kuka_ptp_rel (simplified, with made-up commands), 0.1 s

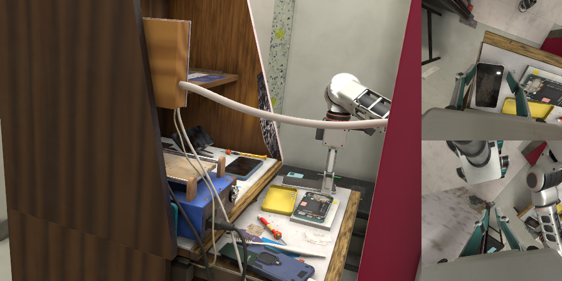R joints 140 -3 -111 112 -64 68 -108, 316 50 311, 0 -1 -100, 0 100 -1, 20. L joints 32 -6 10 77 119 134 164, 595 301 -27, 0 0 -100, -68 73 0, 84. Torso joints 297. Camera -190 1132 387, 84 -47 -28, -47 -88 7

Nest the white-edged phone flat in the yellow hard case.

L: GRIP(84.0)
